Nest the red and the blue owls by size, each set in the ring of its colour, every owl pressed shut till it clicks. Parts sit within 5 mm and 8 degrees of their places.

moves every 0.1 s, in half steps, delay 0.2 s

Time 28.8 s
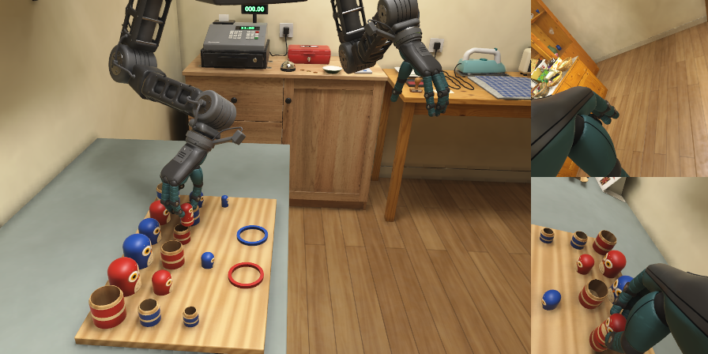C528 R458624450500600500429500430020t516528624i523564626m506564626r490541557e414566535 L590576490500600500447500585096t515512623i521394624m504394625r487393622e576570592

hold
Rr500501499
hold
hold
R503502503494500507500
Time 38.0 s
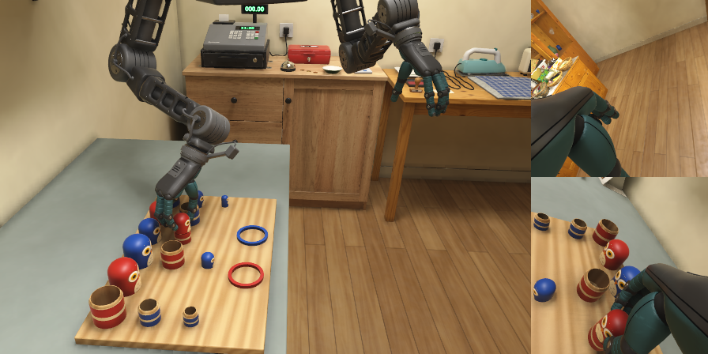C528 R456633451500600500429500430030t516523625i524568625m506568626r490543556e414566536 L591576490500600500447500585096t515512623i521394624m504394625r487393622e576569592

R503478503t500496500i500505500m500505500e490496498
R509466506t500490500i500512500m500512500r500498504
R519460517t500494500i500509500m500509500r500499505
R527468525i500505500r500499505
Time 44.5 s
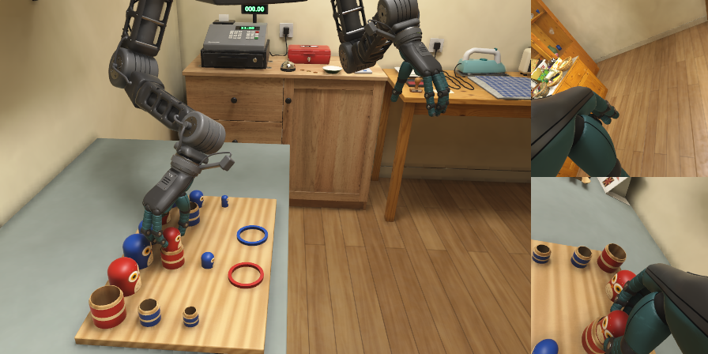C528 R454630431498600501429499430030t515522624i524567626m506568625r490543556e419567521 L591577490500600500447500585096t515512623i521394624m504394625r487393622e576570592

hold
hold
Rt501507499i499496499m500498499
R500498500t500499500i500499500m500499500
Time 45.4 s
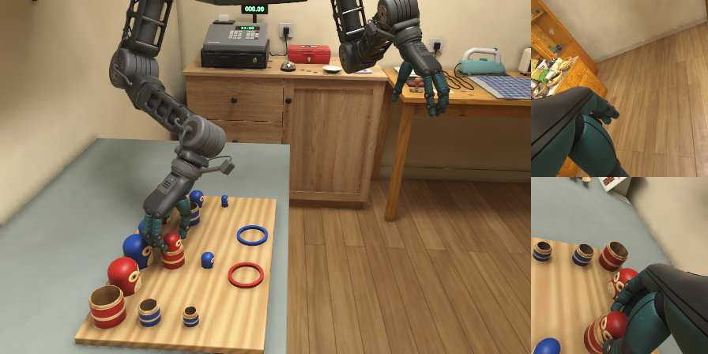C528 R454631430499600501429499430038t515518624i524571626m506572625r490543556e419567521 L591576490500600500447500585096t515512623i521394624m504394625r487393622e576570592

R472466569m500505500r500499506
R465484590r500499505e445478571
R461498598r500499504e443472577
R461510598e449468579
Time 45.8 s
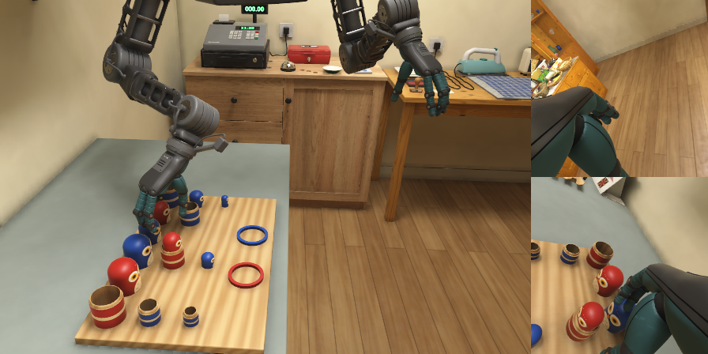C528 R450623441500600500429500430061t515509624i524585626m506584625r490541563e413566528 L591576490500600500447500585096t515512623i521394624m504394625r487393622e576570592

R461516598e455464580
R462516594e460462575
R466516585e466462566
R475520562
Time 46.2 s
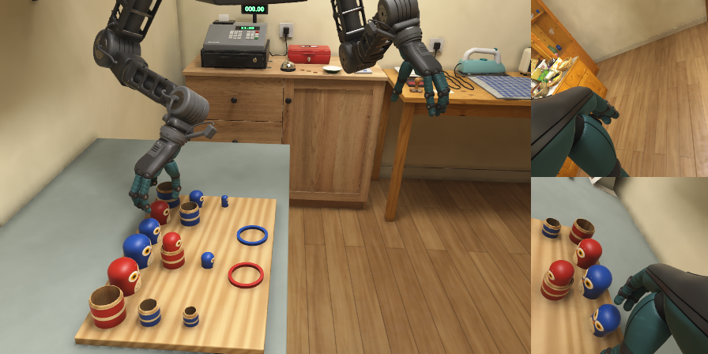C528 R443625460500600500429500430061t515508624i524585626m506585625r490540566e402559544 L591576490500600500447500585096t515512623i521394624m504394625r487393622e576569592

R487524538
R494518517
hold
hold
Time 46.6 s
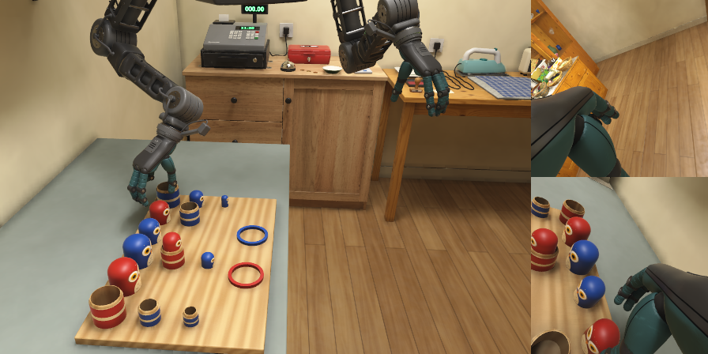C528 R439629472500600500429500430061t515508624i524585626m506585625r490540566e398553554 L591576490500600500447500585096t515512623i521394624m504394625r487393622e576569592

hold
hold
R502524498
R504546499
R504554501
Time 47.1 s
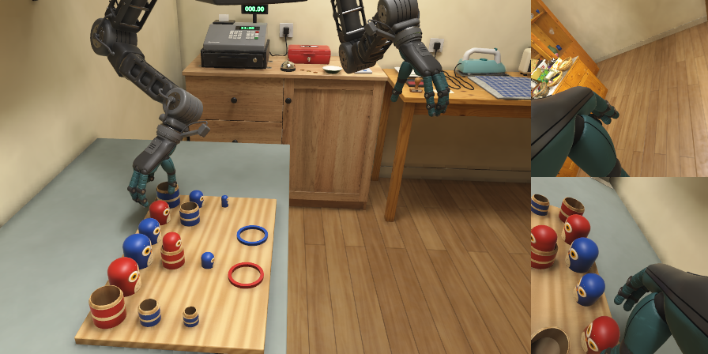C528 R438629472500600500429500430061t515508624i524585626m506585625r490540566e398553555 L591576490500600500447500585096t515512623i521394624m504394625r487393622e576569592

R502542502
R500524502
R500508500e499500494
hold
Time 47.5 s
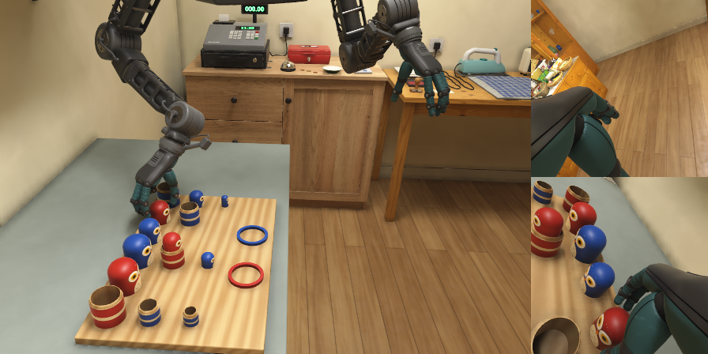C528 R439638472500600500429500430061t515508624i524585626m506585625r490540566e401556554 L591576490500600500447500585096t515512623i521394624m504394625r487393622e576569592

hold
hold
Rt500505500i499497499m500495500
R500500500
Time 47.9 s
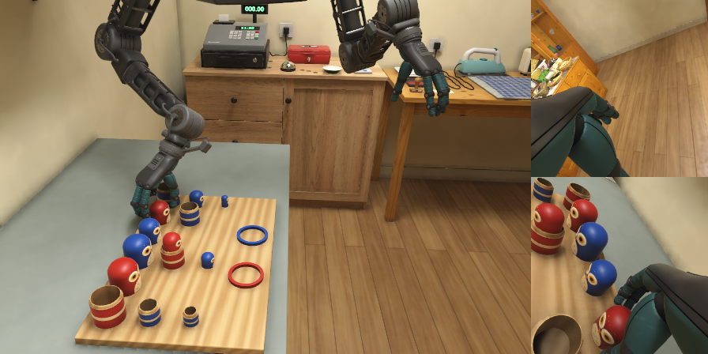C528 R439639472500600500429500430061t515508624i524585626m506585625r490540566e401556553 L591576490500600500447500585096t515512623i521394624m504394625r487393622e576569592

Rt500505500i500496500m500495500
Rt500504500i500495500m500495500
Rt500504500i500495500m500495500
Rt500504500i500495500m500495500
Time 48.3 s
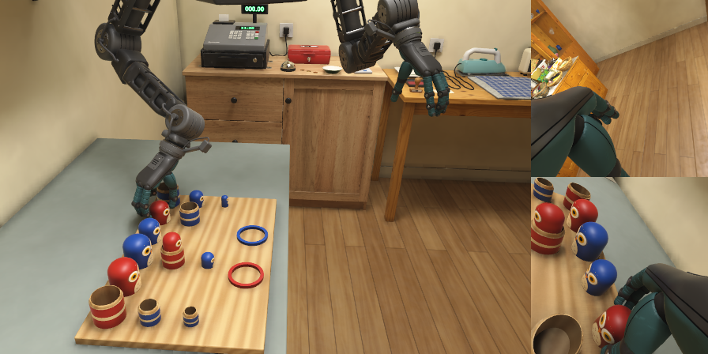C528 R439639472500600500429500430051t515514624i524581625m506579625r490540566e401556553 L591576490500600500447500585096t515512623i521394624m504394625r487393622e576569592

Rt500504500i500495500m500495500
Rt500499500i500495500m500501500
Ri500499500m500501500
Rt500506499i500499500m500497499
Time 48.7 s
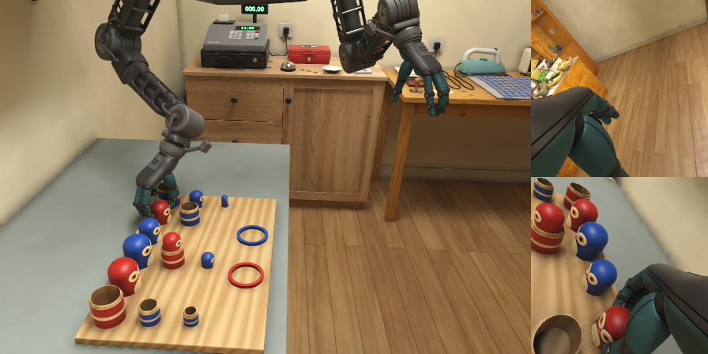C528 R439639472500600500429500430044t515516625i524575625m506574626r490540566e401556553 L591576490500600500447500585096t515512623i521394624m504394625r487393622e576569592

Rt501514498i500497499m500493498r500500497
Rt501517497i499494499m500492498
R500484498t501515498i499493499r500500497
R500456498m500492498r500500497
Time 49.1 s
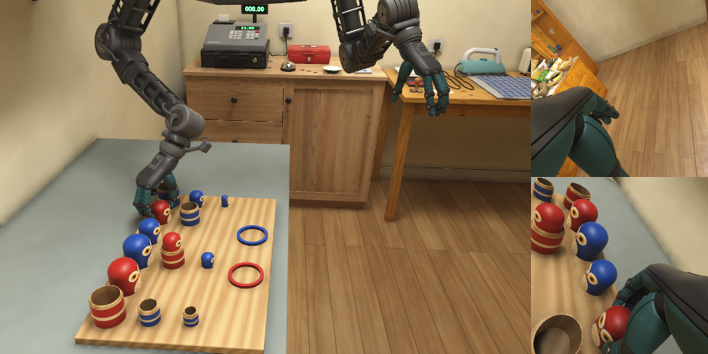C528 R439639472500600500429500430042t515517624i524575625m506574625r490540564e401556553 L591576490500600500447500585096t515512623i521394624m504394625r487393622e576569592

R506430483
R513418460i499493499r500500497e493502476
R526424432e507518450
R535442410r500501497e524532430
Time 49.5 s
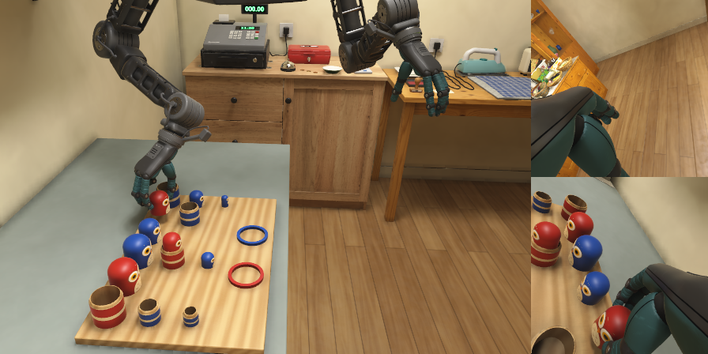C528 R439630470500600500429500430042t515518624i524574625m506574625r490540561e399555554 L590577490500600500447500585096t515512623i521394624m504394625r487393622e576569592

R542462399e540540417
R543476393e548538408
R543482395r500501498e552532409
R540484396e553524412
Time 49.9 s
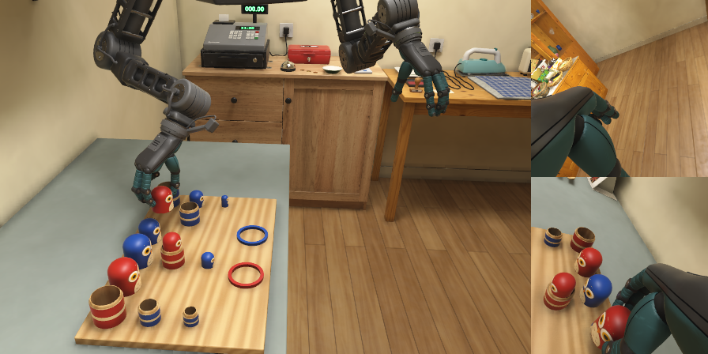C528 R446619452500600500429500430042t515518624i524574625m506574625r490541557e403560542 L591577490500600500447500585096t515512623i521394624m504394625r487393622e576569592

R534494413e545516428
R524508440
R513516470
R505510489
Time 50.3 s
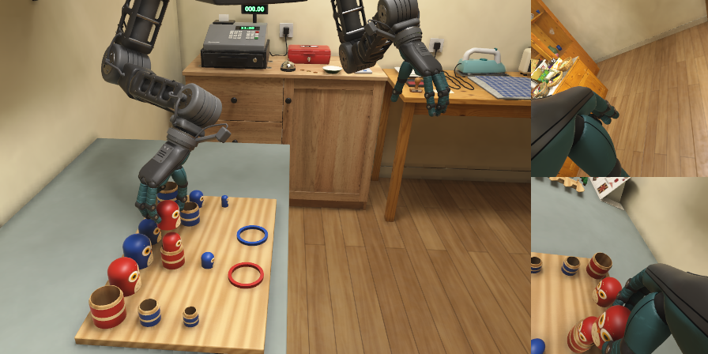C528 R454617433499600500429500430042t515518624i524574625m506574625r490542556e413565524 L591576490500600500447500585096t515512623i521394624m504394625r487393622e576569592

hold
R500500500
hold
hold
R498504502
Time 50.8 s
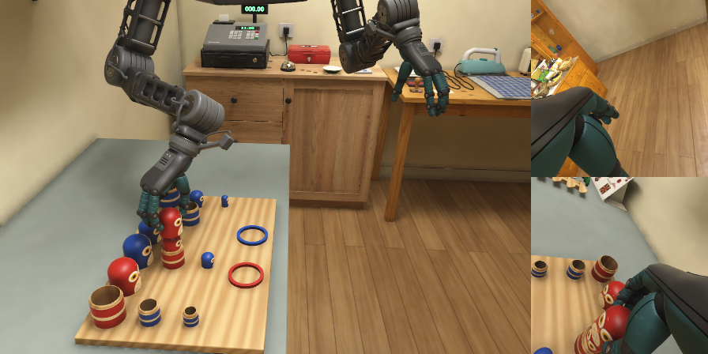C528 R455618431500600500429500430042t515518624i524574625m506574625r490542556e416566521 L591576490500600500447500585096t515512623i521394624m504394625r487393622e576569592

R498510502
R498524502
R500532500
R500538500
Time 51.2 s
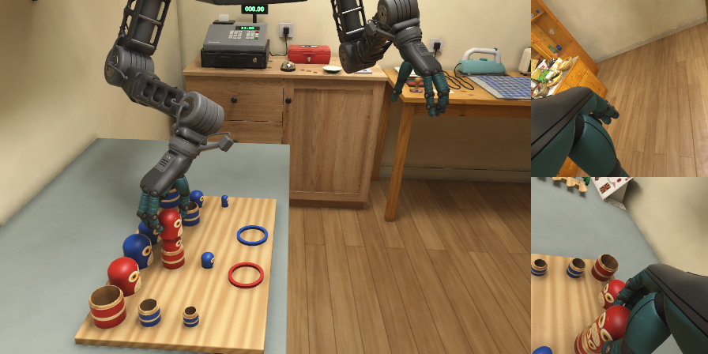C528 R454620431499600500429500430042t515518624i524574625m506574625r490542556e416566521 L591576490500600500447500585096t515512623i521394624m504394625r487393622e576569592

R500536500
R500532500
R502522500
R500512500
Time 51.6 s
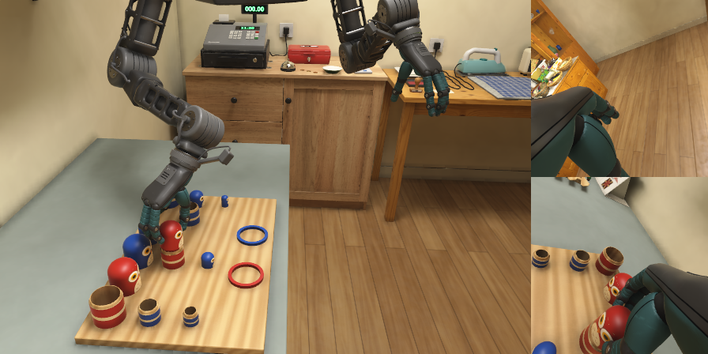C528 R454627431499600500429500430042t515518624i524574625m506574625r490542556e418567522 L591576490500600500447500585096t515512623i521394624m504394625r487393622e576569592

R500504500
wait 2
Rt500507499i500496499m500496499
R500498500t500499500i500499500m500499500
R500496500t500498500i500502500m500502500
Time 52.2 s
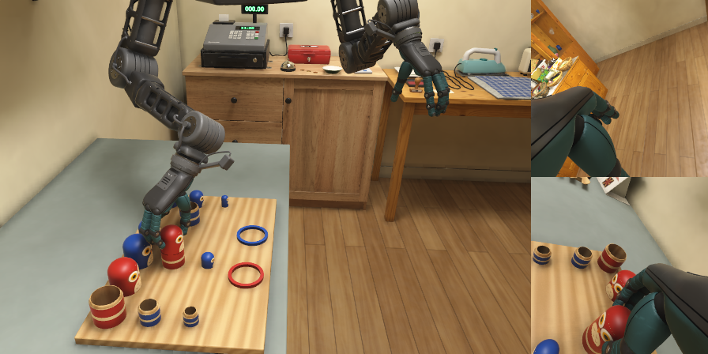C528 R455629431500600500429500430042t515518624i524574625m506574625r490542556e419567522 L591576490500600500447500585096t515512623i521394624m504394625r487393622e576569592

R502492500t500497500i500505500m500505500
R505476503t500492500i500510500m500511500r500499502
R510460509t500493500r500499505
R518452519t500496500m500505500r500499505e493498505
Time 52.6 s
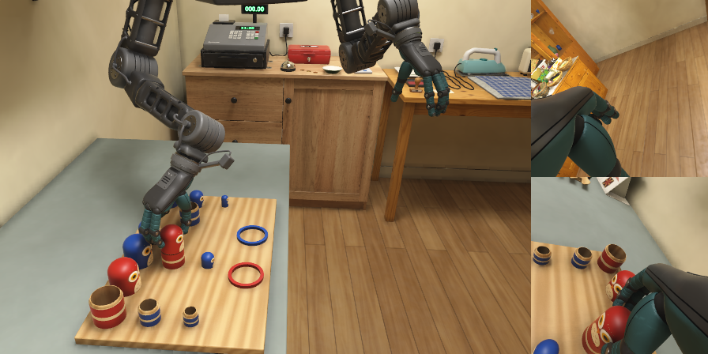C528 R455628431500600500429500430047t515515624i524577625m506576625r490542556e418567522 L591576490500600500447500585096t515512623i521394624m504394625r487393622e576569592

R526458529r500499506e496500507
R530476529r500499505
R525494524r500500504
R514512518r500500502
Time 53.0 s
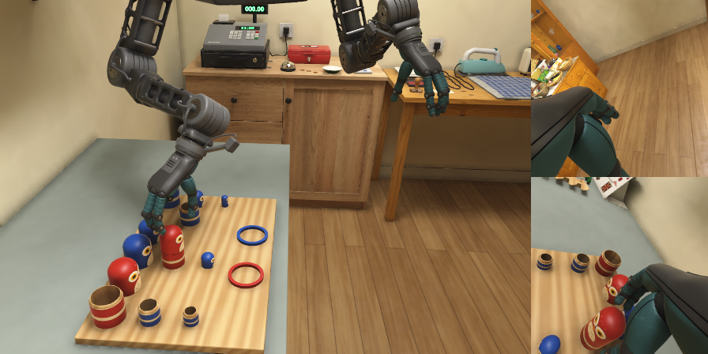C528 R458620434500600500429499430061t515509624i524585625m507585625r490541562e417567523 L591576490500600500447500585096t515512623i521394624m504394625r487393622e576569592

R506522512
R502526511
R503528515
R503534521
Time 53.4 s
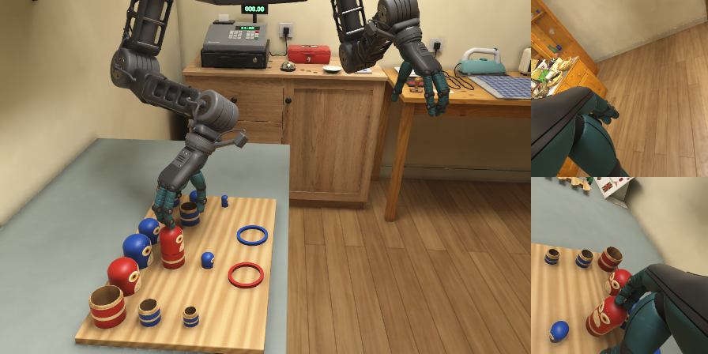C528 R461620438500600500429499430061t515508624i524585625m507585625r490540565e419568525 L591576490500600500447500585096t515512623i521394624m504394625r487393622e576569592

R505536524
R503536521m500499502
R502532517
R500522510i499497501
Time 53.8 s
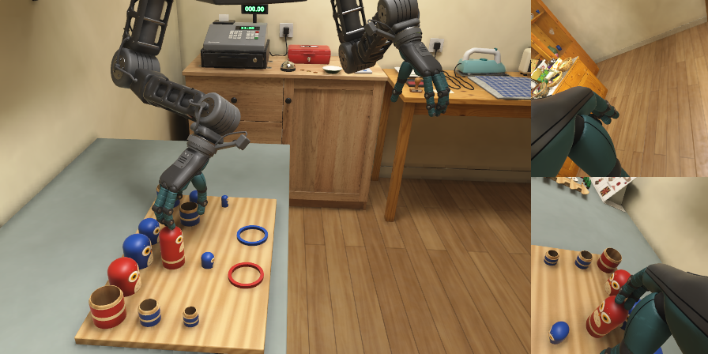C528 R462621438498600496429496430063t515508624i524586625m507586624r490540566e419568526 L590576490500600500447500585096t515512623i521394624m504394625r487393622e576569592

R499510504
R498496498i499497501m499497503
R496486491
R483486478505500495500
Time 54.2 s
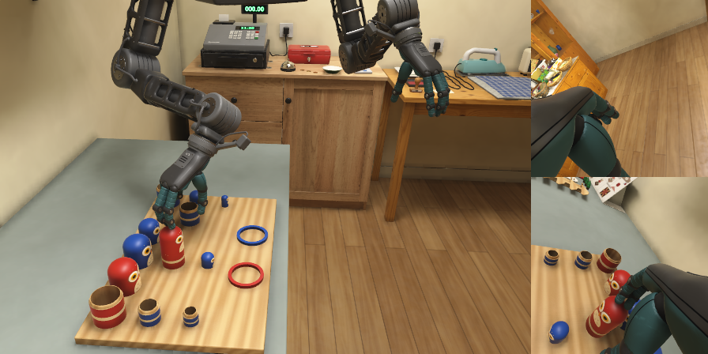C528 R462621438497600497429496430062t515508624i524586625m506586625r490540566e419568526 L590577490500600500447500585096t515512623i521394624m504394625r487393622e576570592

R469494466i501500500m500500499e484490480
R465518465i501501500
R473540473m501501499
R487552487
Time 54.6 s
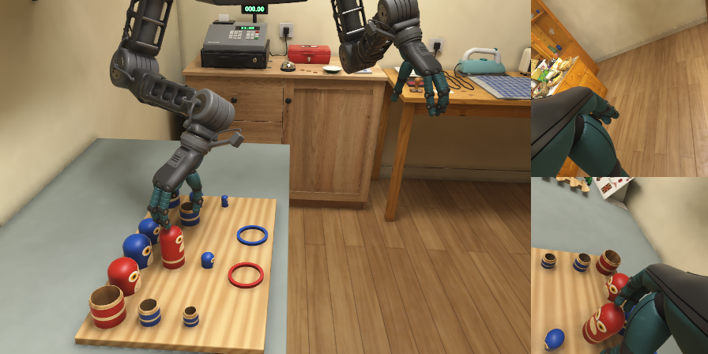C528 R460619436500600500429499430060t515508624i523584626m506584627r490540566e418567523 L591576490500600500447500585096t515512623i521394624m504394625r487393622e576570592

R493546494
R498528500
R500512500
hold
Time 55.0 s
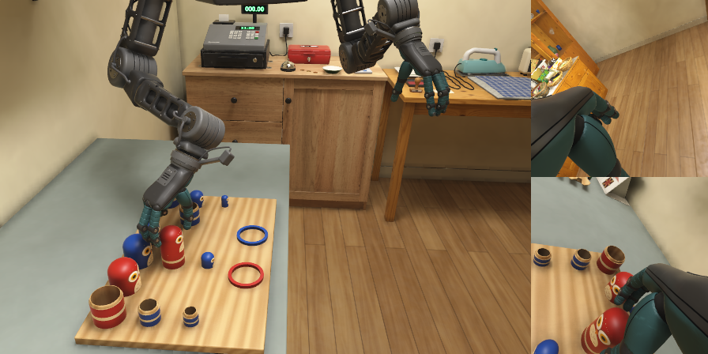C528 R455628431500600500429500430061t515508624i524585626m507585626r490540566e418567522 L591576490500600500447500585096t515512623i521394624m504394625r487393622e576570592

hold
hold
Rt500505500i500497500m500495500
hold
Rt500505500i500496500m500495500
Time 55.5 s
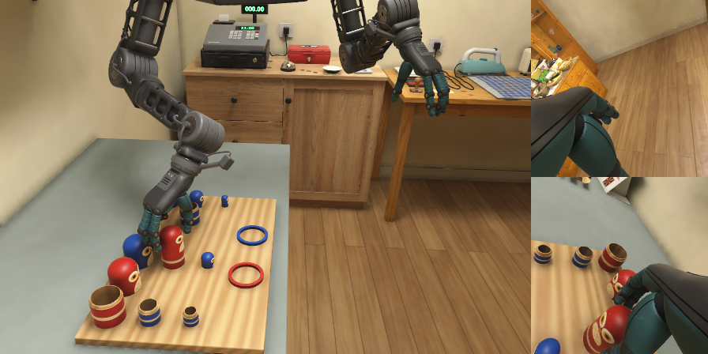C528 R455629431500600500429500430061t515509624i524584626m507584626r490540566e419567522 L591576490500600500447500585096t515512623i521394624m504394625r487393622e576570592

Rt500504500i500496500m500494500
Rt500504500i500495500m500494500
Rt500504500i500494500m500494500
Rt500504500i500494500m500499500
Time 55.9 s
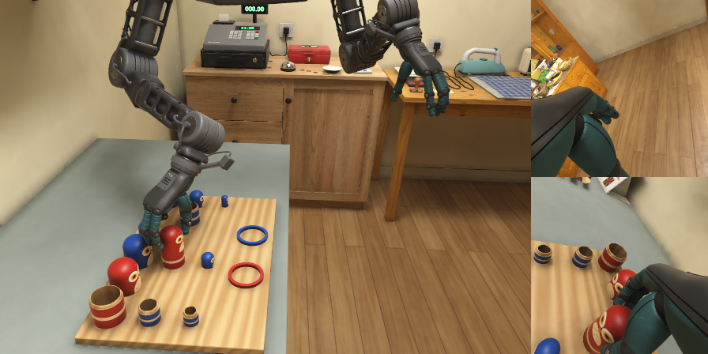C528 R455629431500600500429500430048t515515624i524579626m507577626r490540566e419567522 L591576490500600500447500585096t515512623i521394624m504394625r487393622e576570592

Rt500499500i500493499
R500500500t500501500i500497499m500497499
Rt500507499i499496499m500494498r500500499
Rt501515498i499495499m500493498r500500497
